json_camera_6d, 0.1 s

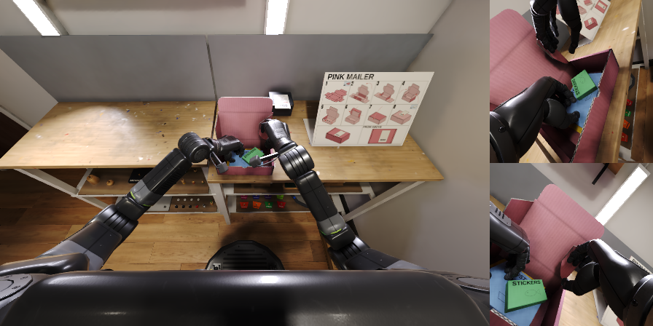R 79 -98 616, -12 2 99, -16 -99 0, 35, tips 15 21 124, 22 71 125, 4 72 125, -12 73 122, -28 75 109. L -35 -24 669, 15 43 89, -71 68 -20, 19, tips 15 -30 124, 21 -64 126, 4 -64 125, -12 -65 122, -27 -67 109. Base. Head 0 54. Camera 586, 0 -56 -83
{"right": {"position": [0.079, -0.098, 0.616], "rotation": [-0.981, 0.155, -0.117, -0.156, -0.988, 0.000], "gripper": 0.035, "thumb": [0.015, 0.021, 0.124], "index": [0.022, 0.071, 0.125], "middle": [0.004, 0.072, 0.125], "ring": [-0.012, 0.073, 0.122], "little": [-0.028, 0.075, 0.109]}, "left": {"position": [-0.035, -0.024, 0.669], "rotation": [0.690, 0.600, -0.405, -0.708, 0.676, -0.203], "gripper": 0.019, "thumb": [0.015, -0.030, 0.124], "index": [0.021, -0.064, 0.126], "middle": [0.004, -0.064, 0.125], "ring": [-0.012, -0.065, 0.122], "little": [-0.027, -0.067, 0.109]}, "base": [0.000, 0.000, 0.000], "head": [-0.002, 0.944]}

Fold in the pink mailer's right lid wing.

{"right": {"position": [0.066, -0.111, 0.627], "rotation": [-0.997, 0.066, -0.042, -0.066, -0.998, -0.006], "gripper": 0.036, "thumb": [0.015, 0.021, 0.124], "index": [0.022, 0.074, 0.125], "middle": [0.004, 0.072, 0.125], "ring": [-0.012, 0.073, 0.122], "little": [-0.028, 0.075, 0.109]}, "left": {"position": [-0.037, -0.016, 0.677], "rotation": [0.691, 0.598, -0.406, -0.708, 0.675, -0.210], "gripper": 0.032, "thumb": [0.015, -0.017, 0.126], "index": [0.021, -0.065, 0.126], "middle": [0.004, -0.064, 0.125], "ring": [-0.012, -0.065, 0.122], "little": [-0.027, -0.067, 0.109]}, "base": [0.000, 0.000, 0.000], "head": [-0.001, 0.944]}
